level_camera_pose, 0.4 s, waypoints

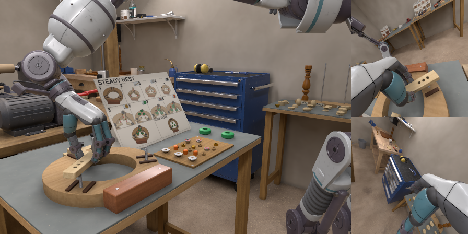R 532 -200 1516, 0 100 0, -5 0 100, 119, tips 21 -14 152, 30 130 154, 6 130 155. L -230 269 680, 2 100 -1, -99 2 15, 26, tips 21 -34 153, 34 -81 155, 9 -81 154. Base. Camera 373, 0 24 97, 100 0 0
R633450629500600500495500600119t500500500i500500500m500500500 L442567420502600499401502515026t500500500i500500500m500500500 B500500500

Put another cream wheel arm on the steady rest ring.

L443569420501600499401501516012t502478493i498511497m499512496
